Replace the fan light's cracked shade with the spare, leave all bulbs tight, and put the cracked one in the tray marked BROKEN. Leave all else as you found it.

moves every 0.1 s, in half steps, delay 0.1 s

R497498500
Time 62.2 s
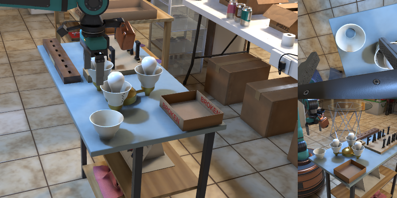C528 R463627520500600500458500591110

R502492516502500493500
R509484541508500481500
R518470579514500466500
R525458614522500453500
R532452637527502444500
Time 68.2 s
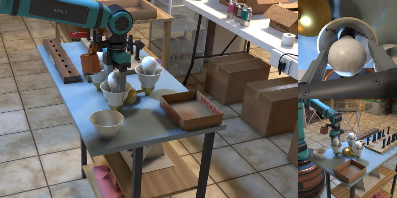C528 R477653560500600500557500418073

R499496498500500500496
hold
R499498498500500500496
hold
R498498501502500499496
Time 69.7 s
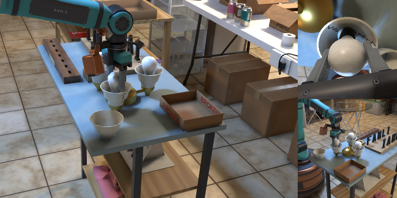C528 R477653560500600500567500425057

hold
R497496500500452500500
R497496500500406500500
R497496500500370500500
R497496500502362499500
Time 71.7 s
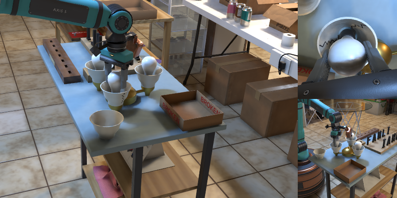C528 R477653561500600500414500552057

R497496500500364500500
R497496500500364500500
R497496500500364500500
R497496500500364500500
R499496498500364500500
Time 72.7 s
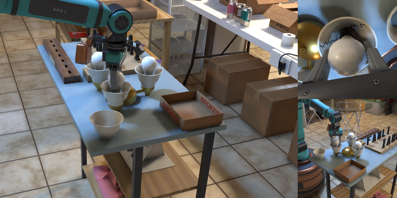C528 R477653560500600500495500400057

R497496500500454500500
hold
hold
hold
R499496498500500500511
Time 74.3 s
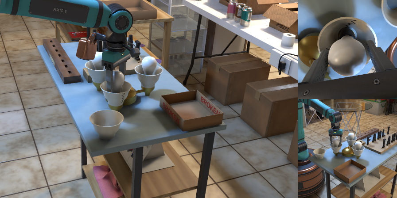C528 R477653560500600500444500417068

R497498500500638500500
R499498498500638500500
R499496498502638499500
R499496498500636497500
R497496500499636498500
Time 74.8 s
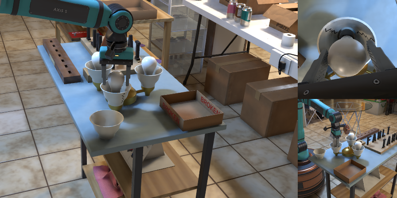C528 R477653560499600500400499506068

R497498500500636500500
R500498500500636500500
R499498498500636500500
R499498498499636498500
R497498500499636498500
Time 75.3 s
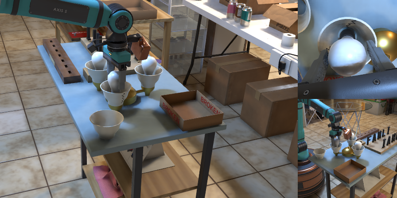C528 R477652560499600500454500589068

R497498500499636498500
R497498500500638500500
R499498498500638500500
R500498500500638500500
R498496501499628498500
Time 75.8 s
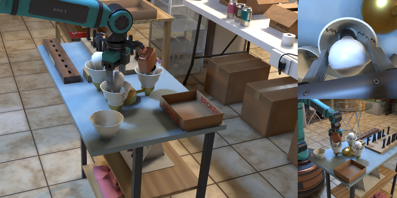C528 R477653560500600500554500584068

R498496501500590500500
R497498500500546500500
R499498498
R499498498500502500496
hold
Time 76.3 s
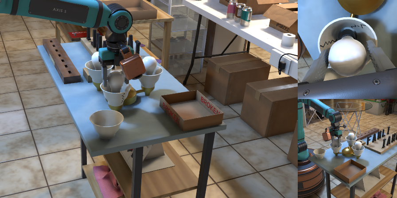C528 R477653561500600500593500538068

R499498498500498500496
hold
R497498500500500500496
hold
R497498500500500500496
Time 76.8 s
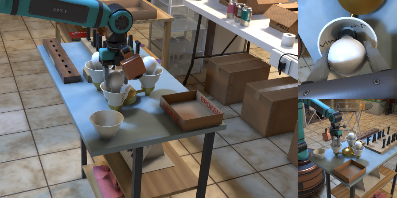C528 R477653560500600500592500538058

hold
R497498500500492500496
R497498500500454500500
R497496500500410500500
R497496500500376500500
R497496500500364500500
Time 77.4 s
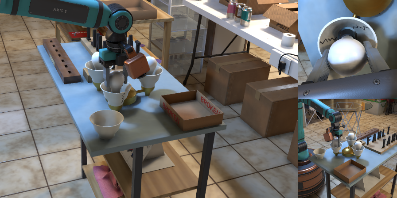C528 R477653560500600500581500558058

R497496500500362500500
R497496500500362500500
R497496500500362500500
R497496500500362500500
R497496500500362500500
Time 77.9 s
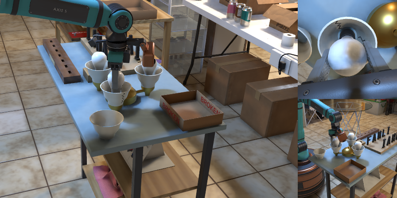C528 R477652560500600500492500600058

R497496500500362500500
R497496500500362500500
R497496500500364500500
R497496500500364500500
R497496500500364500500
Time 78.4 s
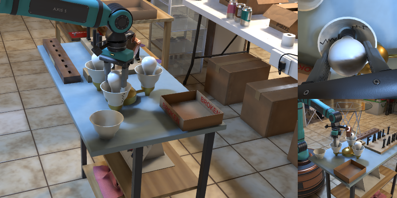C528 R477652560500600500410500543058

R497496500500362500500
R497496500500362500500
R499496498500364500500
R499496498500364500500
R499496498500364500500
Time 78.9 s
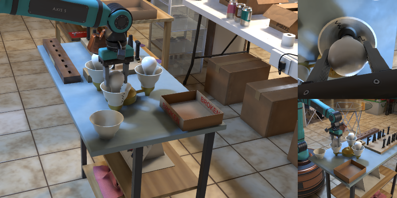C528 R477652560500600500417500444058

R497496500500362500500
R497496500500362500500
R497496500500370500500
R497496500500410500500
R499498498500454500500
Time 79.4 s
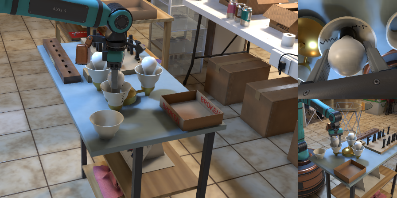C528 R477652560500600500505500400058

hold
hold
hold
R498498501500500500510
hold
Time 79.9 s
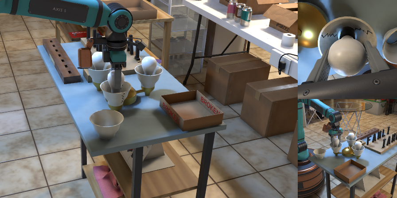C528 R477652560500600500525500403058

hold
hold
R499496498500508500500
R499496498500546500500
R499498498500590500500
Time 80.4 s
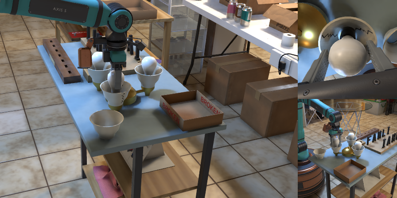C528 R477652561500600500523500403068

R499498498500624500500
R499498498500634500500
R497498500500636500500
R497498500500636500500
R497498500500638500500
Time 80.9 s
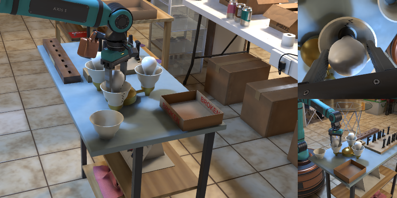C528 R477652561500600500436500423068

R499498498502638499500
R499498498502638499500
R499496498502636499500
R497496500500636500500
R497498500500636500500
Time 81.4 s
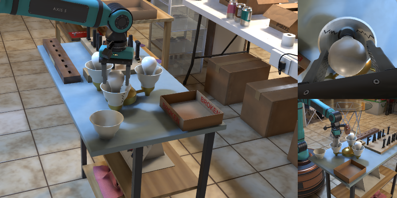C528 R477652560500600500401500516068

R497498500500636500500
R499498498499636498500
R499496498499636498500
R499498498499638498500
R498498501500638500500
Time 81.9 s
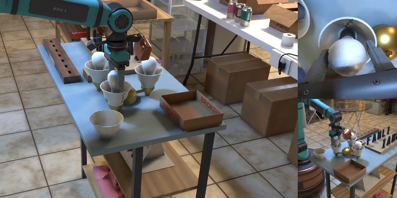C528 R477652560500600500464500593068

R497498500500636500500
R498498501500636500500
R499498498499636498500
R499498498499636498500
R499498498500630500500
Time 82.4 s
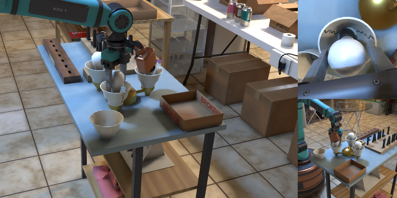C528 R477652560500600500562500578068

R497496500500590500500
R498498501500546500500
hold
R499498498500502500496
hold
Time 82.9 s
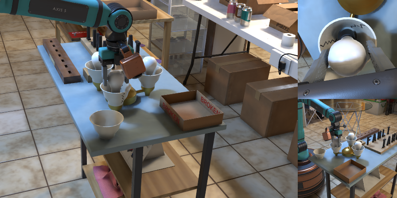C528 R477652561500600500592500538067

R499496498500500500496
hold
R498498501500500500496
hold
R497498500500500500496
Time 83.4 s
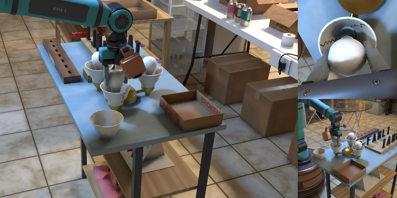C528 R477652560500600500592500538057

hold
R497498500500492500496
R497498500500454500500
R497498500500408500500
R497498500500376500500
R497498500500364500500
R497498500500364500500
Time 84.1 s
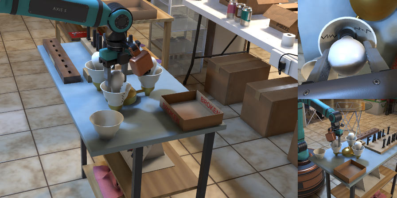C528 R477652560500600500568500573057

R497498500500364500500
R497498500500364500500
R497498500500362500500
R497498500500362500500
R497498500500362500500
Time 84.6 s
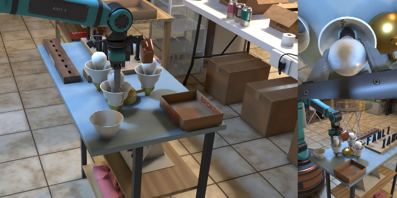C528 R477652560500600500472500596057

R497498500500364500500
R497498500500364500500
R497498500500364500500
R497498500500362500500
R497498500500362500500
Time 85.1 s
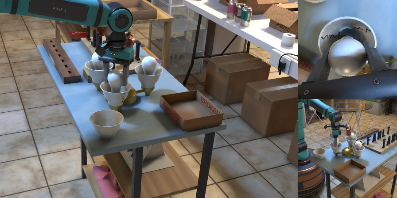C528 R477651560500600500403500524057

R497498500500362500500
R497498500500364500500
R497498500500364500500
R497498500500364500500
R497498500500362500500
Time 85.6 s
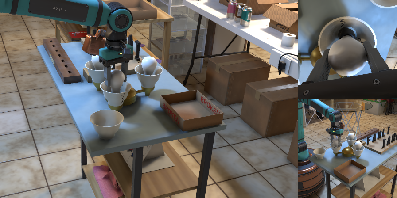C528 R477651560500600500430500428057

R497498500500362500500
R497498500500370500500
R497498500500410500500
R497498500500454500500
hold
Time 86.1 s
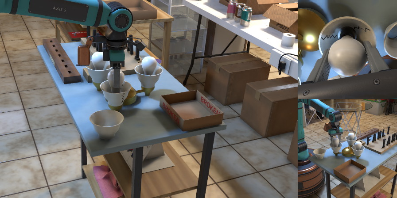C528 R477651560500600500520500402057

hold
hold
R497498500500502500511
hold
hold
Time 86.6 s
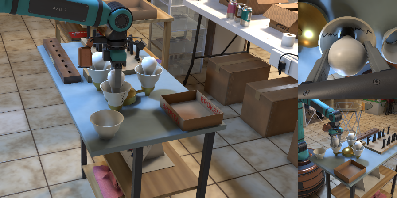C528 R477651560500600500526500403068

R500498500500500500500
R500498500500508500500
R499498498500546500500
R499498498500590500500
R499498498500624500500
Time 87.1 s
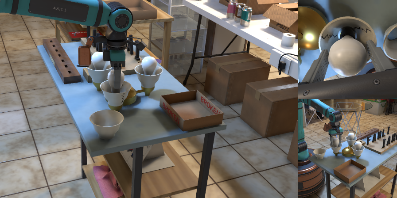C528 R477651561500600500511500401068

R499498498500636500500
R497498500500638500500
R497496500502636499500
R497496500502636499500
R499498498502636499500
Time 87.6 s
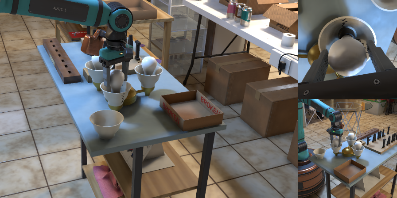C528 R477651561500600500421500438068

R499498498500638500500
R499498498500638500500
R497498500500638500500
R497498500500636500500
R497498500500636500500
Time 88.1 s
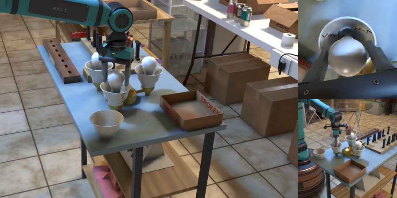C528 R477651560500600500407500537068

R500498500499636498500
R500498500499638498500
R499496498499638498500
R497496500500638500500
R497496500500636500500
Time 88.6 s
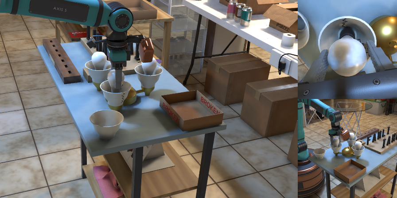C528 R477651560500600500485500599068

R497498500500636500500
R499498498499630498500
R499498498499592498500
hold
hold
